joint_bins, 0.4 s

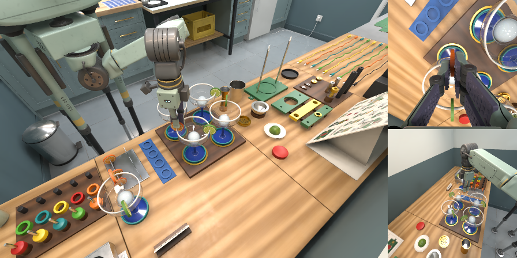R joints -60 107 70 106 68 104 99, 668 27 190, 0 0 -100, -50 87 0, 6. Torso joints 605. Base. Camera 986 -236 605, -46 49 -74, 76 64 -5

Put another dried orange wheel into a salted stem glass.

128 128 128 128 128 128 128 45 128 128 128 128
